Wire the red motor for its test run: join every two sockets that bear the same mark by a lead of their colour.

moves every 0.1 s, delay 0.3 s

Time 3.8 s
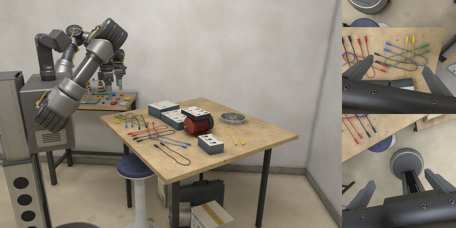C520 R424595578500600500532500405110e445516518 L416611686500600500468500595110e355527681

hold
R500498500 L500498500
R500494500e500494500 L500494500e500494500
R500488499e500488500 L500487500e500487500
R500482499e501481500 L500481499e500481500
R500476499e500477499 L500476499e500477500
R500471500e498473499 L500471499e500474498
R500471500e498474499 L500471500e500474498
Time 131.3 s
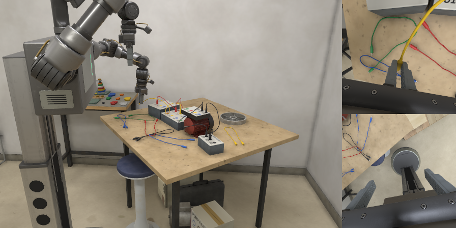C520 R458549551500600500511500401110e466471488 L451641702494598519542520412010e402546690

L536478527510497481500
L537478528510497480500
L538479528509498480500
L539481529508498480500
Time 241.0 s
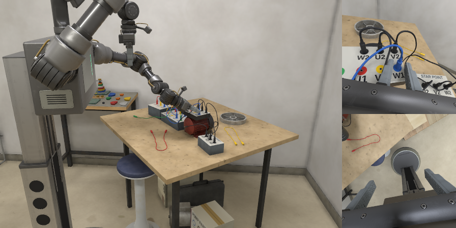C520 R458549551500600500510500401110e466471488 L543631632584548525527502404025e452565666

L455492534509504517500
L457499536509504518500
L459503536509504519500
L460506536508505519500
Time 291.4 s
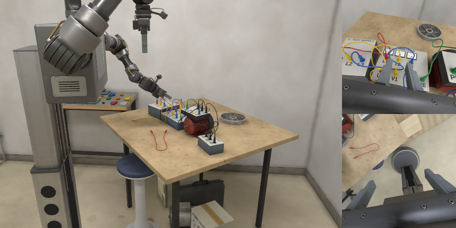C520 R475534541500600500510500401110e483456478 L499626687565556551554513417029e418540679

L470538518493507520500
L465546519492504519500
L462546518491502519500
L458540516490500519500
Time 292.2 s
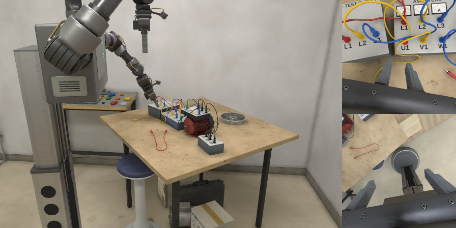C520 R475534541500600500511500401110e483456477 L477647700537589526530515406029e411536680

L454504506488491516500
L456505503488490515500
L456507501489488514500
L457510499489488514500
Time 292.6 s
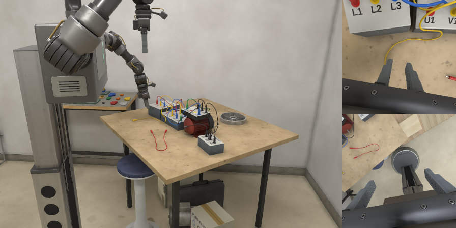C520 R475534541500600500511500401110e483456478 L459651704514598514536508407029e411535680

L460514498489488513500
L471523498491491510500
L483529499495495506500
L494523499
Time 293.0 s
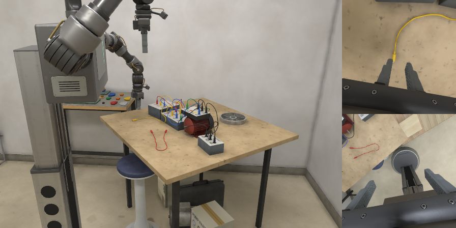C520 R475534541500600500511500401110e483456478 L442654704494600499549502413029e412537680

hold
hold
hold
hold
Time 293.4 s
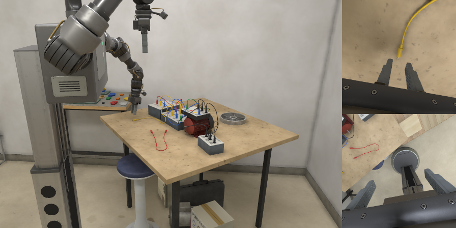C520 R475534541500600500511500401110e483456477 L435663703487599491555500416029e419544679

hold
L501507502497500504500
L502515503494500509500e537526486
L504522502492500512500
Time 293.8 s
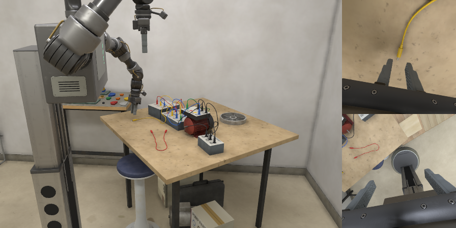C520 R475534541500600500510500401110e483456478 L435663703487599492555500416029e419544679

L505524503493500512500
L504523500
L502519500499500503500
L499511501500500501500
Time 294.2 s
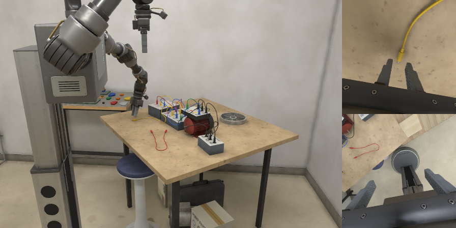C520 R475534541500600500511500401110e483456478 L436669705477596484555499416029e431553674

hold
hold
L501500500500500500471
L501500500
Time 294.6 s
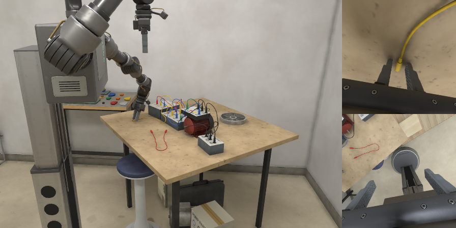C520 R475534541500600500511500401110e483456478 L437676705471594481555500416029e440570664

hold
hold
hold
hold
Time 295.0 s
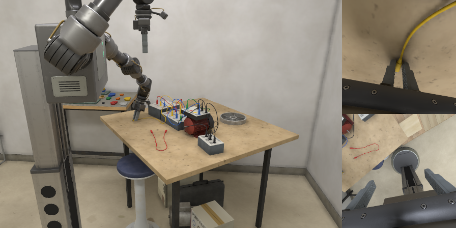C520 R475534541500600500510500401110e483456478 L437676705471594481555500416011e440571664

L500496500
L502481499501500499500
L505464495501500498500
L512453484500501495500
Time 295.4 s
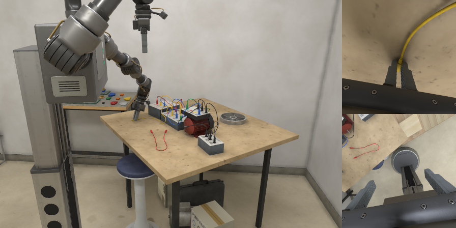C520 R475534541500600500510500401110e483456478 L437676705471594481555500416010e440571664

L520453472499502492500
L529459463498504488500
L535465458498504486500
L538470455499504486500
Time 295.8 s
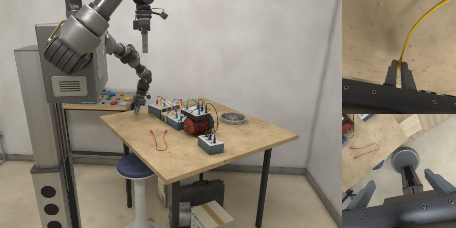C520 R475534541500600500511500401110e483456478 L440663701475595482554498416010e435553673

L539471455500504485500
L539471455500505484500
L538471455501505483500
L538471455501505483500
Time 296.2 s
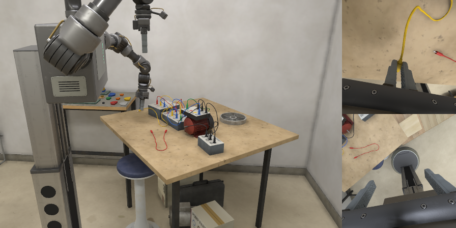C520 R475534541500600500510500401110e483456478 L453649685492598483548489413010e420537680

L538471455502504483500
L539471455503505483500
L539471455503505482500
L540471455503505481500
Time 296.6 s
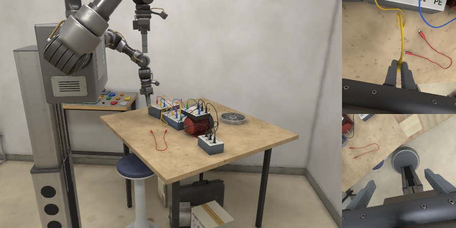C520 R475534541500600500510500401110e483456478 L468638669513598485539481410010e411532681

L539471455504505481500
L539471455504505481500
L538471455504505481500
L539470456504505481500
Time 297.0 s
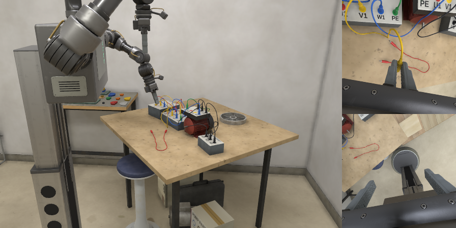C520 R475534541500600500510500401110e483456478 L484627651535593488528478407010e409531681

L540470458505505481500e527503498
L542471462505505480500e529503497
L543472469505505479500
L543477483506505479500
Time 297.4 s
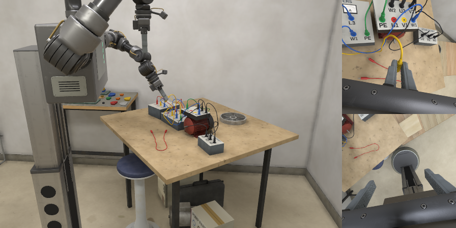C520 R475534541500600500511500401110e483456478 L499615634556582491516478404010e415532680

L542482499507504480500
L541489518508503480500
L539496530508502479500
L534506533509502479500
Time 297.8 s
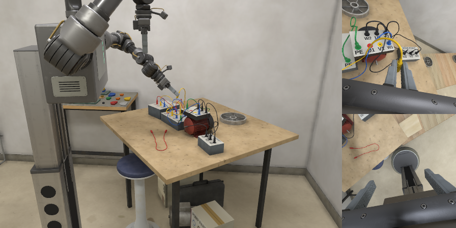C520 R475534541500600500510500401110e483456478 L515605624576565492504483402010e425534679

L526515528509501480500
L516526518508501485500
L507531510505500491500
L502523504
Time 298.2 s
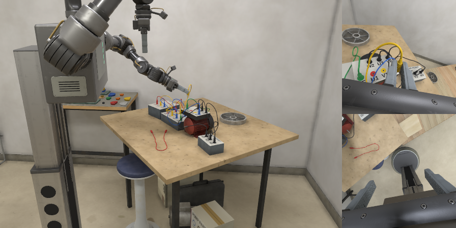C520 R475534541500600500511500401110e483456477 L530605634590544495498494400010e427540678

hold
hold
L499500500
hold
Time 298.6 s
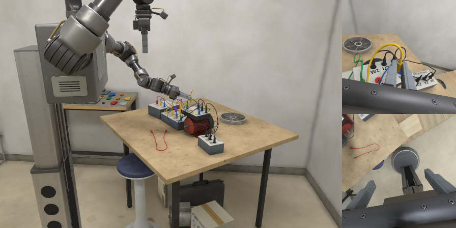C520 R475534541500600500511500401110e483456477 L533614638594534497497500400010e432551675

L506501503
L518502507501500500500
L522508508e517503494
L516520506
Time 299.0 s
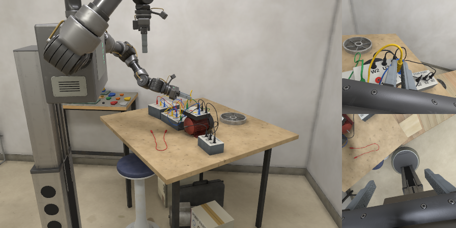C520 R475534541500600500511500401110e483456478 L533614638594534498497500400010e432551675

L507529502
L501531501
L500525500
L499518500
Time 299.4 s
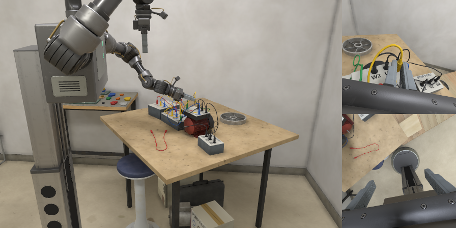C520 R475534541500600500511500401110e483456478 L539619641594534498497500400010e437552673

L500511499
L501508500
L502506499
L503506499
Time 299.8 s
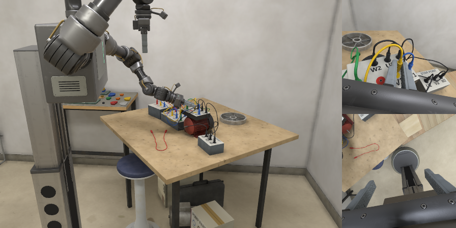C520 R475534541500600500511500401110e483456478 L540628641594534498498500400010e440559670

L502507499
L500510500
L500515500
L500519500
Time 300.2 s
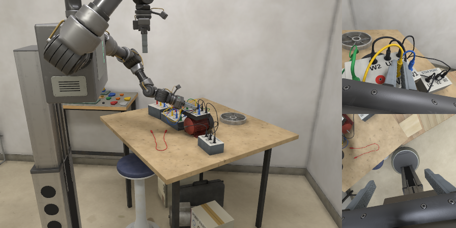C520 R475534541500600500511500401110e483456478 L540630641594534498498500400010e441561668

L500519500
L501517500
hold
hold
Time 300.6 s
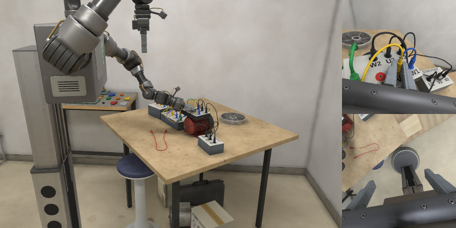C520 R474534541500600500511500401110e483456478 L540633640595532498498500400010e442563667

hold
L500516500
L501518500
hold
hold
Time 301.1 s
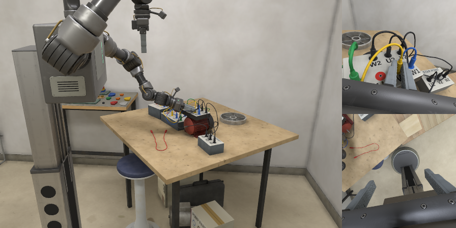C520 R474534540500600500511500401110e483456478 L540633640595531498498500400010e442565666

hold
L500509500
L500502500500500505515
L500500500
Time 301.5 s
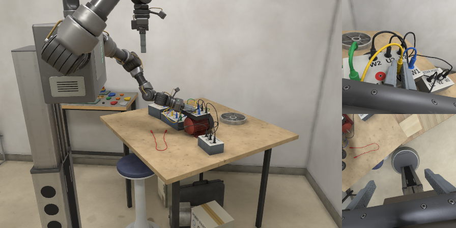C520 R474534540500600500511500401110e483456478 L540633640595530498498500400010e442565666

L501498500
hold
L496496500500501501503
L488486500500501503500
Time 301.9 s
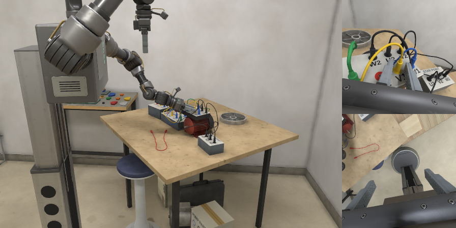C520 R476534541500600500510500401110e483456477 L541634641594533498498500400025e442564667

L480474501500502505500e483470518
L472462502502503507500
L467456503505505507500
L466452504509508506500
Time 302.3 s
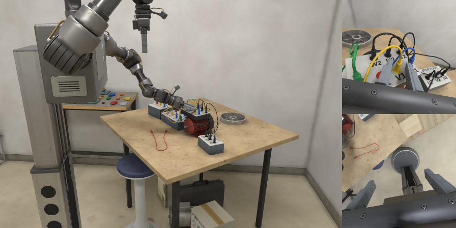C520 R475534541500600500510500401110e483456477 L538630640593536497497500400028e440561669

L468453505512510505500
L470465508515510506500
L471481509515510507500
L472500509515510510500
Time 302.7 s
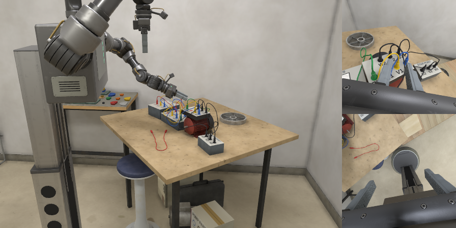C520 R475534541500600500510500401110e483456478 L525613642589544494490508401028e427545677

L474513508514509512500
L477521507514508512500
L480523507514509512500
L483524507514509512500
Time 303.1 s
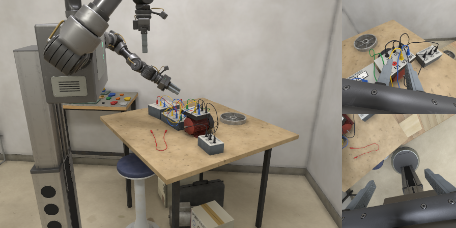C520 R475534541500600500510500401110e483456478 L514608645583555493475525407028e413535680

L486523507514509512500
L487524506513510512500
L489523506513510512500
L490522506513510512500
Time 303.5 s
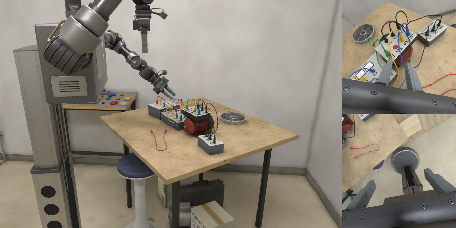C520 R475534541500600500511500401110e483456478 L506617648572569495460537416028e411533680

L490521506513511512500
L491520505512511512500
L491519505512511511500
L492519504512512511500e520502498
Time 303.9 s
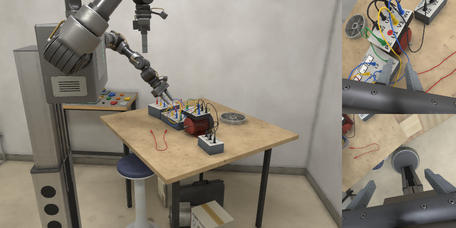C520 R475534541500600500511500401110e483456478 L502626650560580499443542430028e415535680

L492519504512512512500
L493518505512512512500
L493518504511512512500
L494518504511512511500
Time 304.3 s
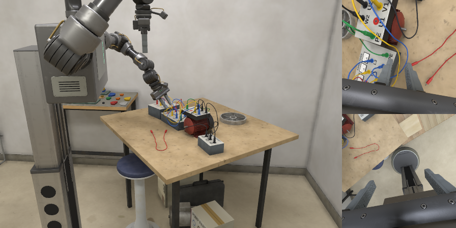C520 R475534541500600500511500401110e483456478 L499633652548588504426542447028e421536680

L494517503511513512500
L494517503511513512500
L496517503511513512500
L497517503511513511500
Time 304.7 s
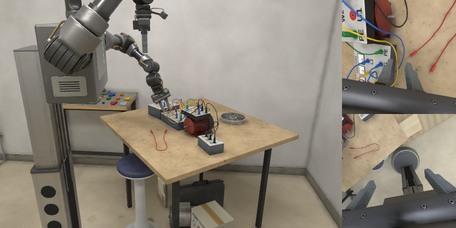C520 R475534541500600500510500401110e483456478 L496640654535593511413536467028e430538678

L497518502510513511500
L497519502510513511500
L498520501510514512500
L499521501510514512500
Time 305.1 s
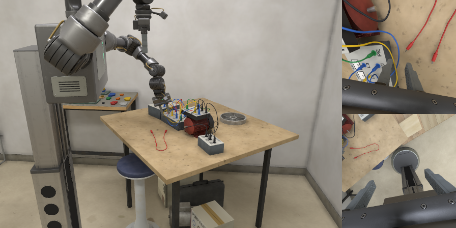C520 R475534541500600500510500401110e483456478 L495647655523595520404525488028e441541674

L500523500510513511500
L500526500508511510500
L500526500506508508500e524516480
L500518500503505505500
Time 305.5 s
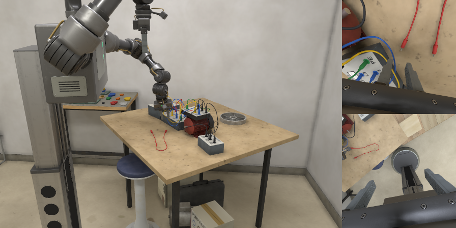C520 R475534541500600500511500401110e483456478 L494655656512595529401510508028e452545669

hold
hold
hold
hold
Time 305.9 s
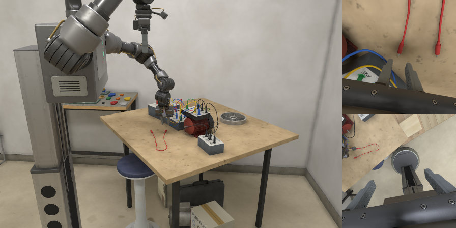C520 R475534541500600500511500401110e483456478 L494663656506594535402500519028e461551662

hold
L500506498507500499500
L500511496513499497500
L500518493517499497500
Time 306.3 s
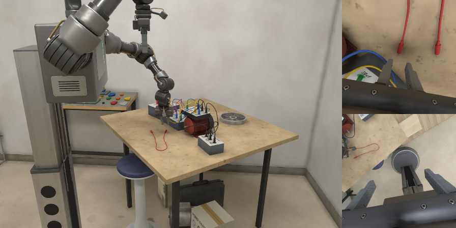C520 R475534541500600500511500401110e483456478 L494663656507594535402500519028e461551661

L500520493517500496500
L500522494513500497500
L500521497
L500514500502500500500
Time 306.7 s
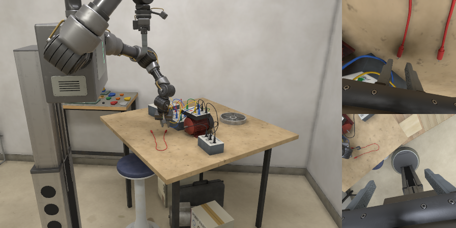C520 R475534541500600500510500401110e483456478 L494668655509586549402500518028e466557655

hold
hold
L500500499500500500472
hold
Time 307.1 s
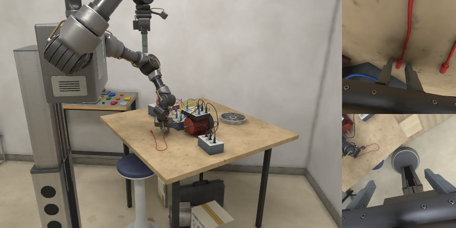C520 R475534541500600500510500401110e483456478 L494675654510582557402500518028e471566646

hold
hold
L500497501
L500482502499498497500
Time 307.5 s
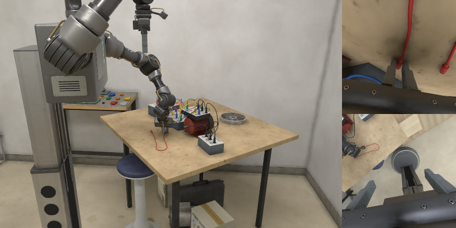C520 R475534541500600500511500401110e483456478 L494675653510582557402500518011e471566646

L500466503499496494500
L501457506497493489500
L501457508496490486500
L501462511496488485500
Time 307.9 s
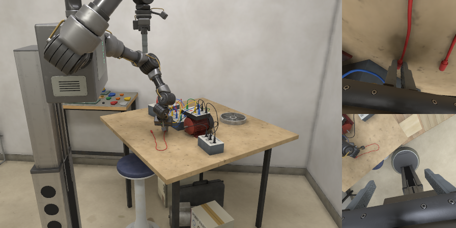C520 R475534541500600500511500401110e483456478 L494671654511582556401502517010e470565647

L501467511495488484500
L501472512495488484500
L501474512494489484500
L502477512494489484500
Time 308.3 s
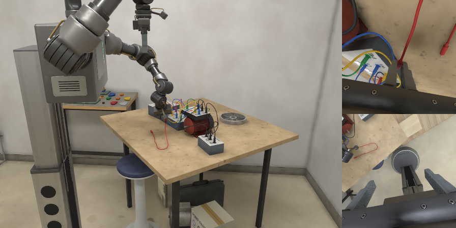C520 R475534541500600500510500401110e483456478 L495655657519582554402521503010e464554658

L501479512493489485500
L501480511493488485500
L501480511492488485500
L501482511492489485500
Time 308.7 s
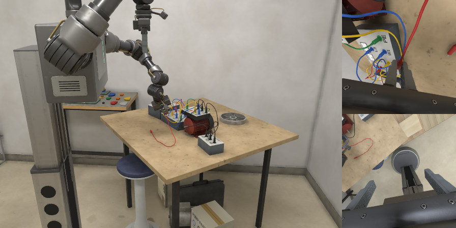C520 R475534541500600500510500401110e483456478 L495646662528581552410541486010e453547667

L501483512491490485500
L501484512491489485500
L501485512491489485500
L501486512490489485500
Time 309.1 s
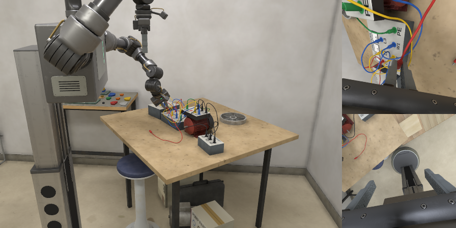C520 R475534541500600500510500401110e483456478 L495638666537580548423555468010e441542674

L501486512490490486500
L501486512489490486500
L501487512489490486500
L500489513489490486500
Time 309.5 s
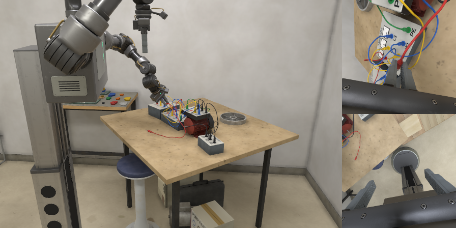C520 R475534541500600500511500401110e483456478 L496633671545577544441563450010e428539678

L500489512489490487500
L501490512488490487500
L501491512487490487500
L501492513487491487500
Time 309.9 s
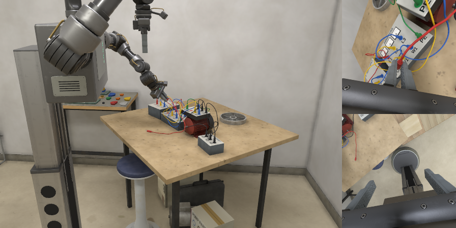C520 R475534541500600500510500401110e483456478 L496628676554574540461564433010e417536680

L501492513487491488500
L501493513487491488500
L500495512486491488500
L500497513486491488500
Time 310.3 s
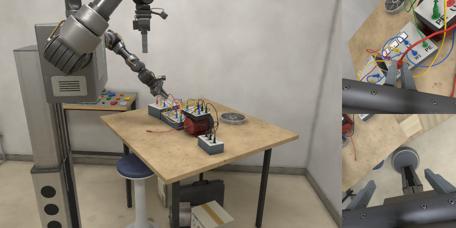C520 R475534541500600500511500401110e483456478 L496625681561571535481556419010e409533680

L500498513486491489500
L501500513486492489500
L501502512485492489500
L501504513484492489500
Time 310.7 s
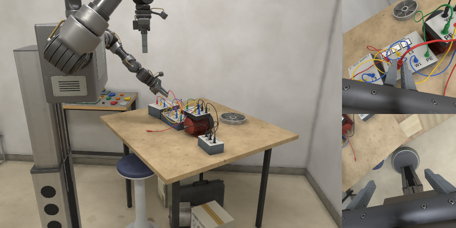C520 R475534541500600500511500401110e483456478 L496623686568567530500541409010e405532680

L500509513484492490500
L500518513484493490500
L500527513485493491500
L500533510489495493500
